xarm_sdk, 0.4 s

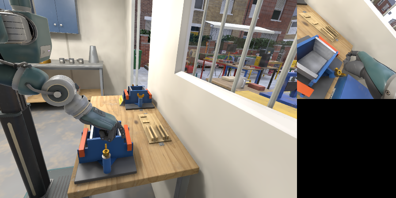R 409 -467 150, 0 -2 -100, 100 9 0, 0, tips 33 80 93, 29 110 121, 6 39 68, -10 38 60, -21 37 58. Base. Camera 437 -885 478, 24 89 -38, 97 -24 6
arm.set_servo_cartesian([409.4, -467.3, 150.5, 179.9, 1.0, 95.0])
arm.set_gripper_position(0)
arm.move_thumb(33.0, 80.2, 93.4)
arm.move_index(29.1, 109.9, 120.8)
arm.move_middle(5.5, 39.3, 68.3)
arm.move_ring(-9.9, 37.6, 59.8)
arm.move_little(-21.5, 37.3, 58.3)
base.move(0.0, 0.0, 0.0)

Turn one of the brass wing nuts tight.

arm.set_servo_cartesian([395.5, -486.7, 157.7, 189.4, 1.8, 102.2])
arm.move_thumb(33.6, 77.9, 94.6)
arm.move_index(29.2, 109.6, 120.9)
arm.move_middle(5.5, 39.6, 64.2)
arm.move_ring(-9.9, 37.6, 59.2)
arm.move_little(-21.7, 37.3, 55.5)
base.move(0.1, 0.0, 0.0)
